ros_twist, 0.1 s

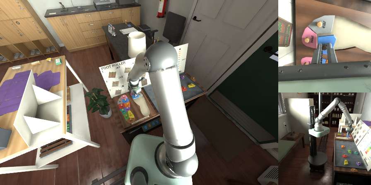R 453 276 66, 0 0 -100, -63 -78 0, 11. Base. Head 10 54. Camera 5 162 733, 58 10 -81, 17 -99 0

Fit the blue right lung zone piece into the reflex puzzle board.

twist: {linear: {x: -0.010, y: 0.003, z: -0.036}, angular: {x: 0.00, y: 0.00, z: 0.00}}
gripper: {position: 0.000}
cmd_vel: {linear: {x: 0.000, y: 0.000}, angular: {z: 0.00}}
head: {pan: 0.00, tilt: 0.00}
